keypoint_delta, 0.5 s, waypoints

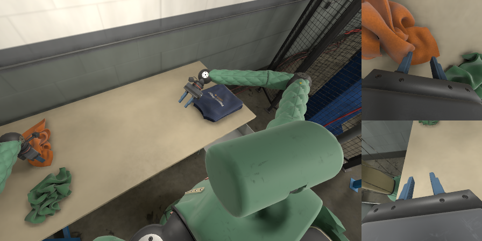R 84 771 660, -59 58 -57, -70 0 72, 40. L -735 980 362, 0 100 0, 86 0 -51, 46. Base. Camera 1828, 7 82 57, 100 -9 0

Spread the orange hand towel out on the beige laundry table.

R500500500 L503497497503500506496499492 B500500500
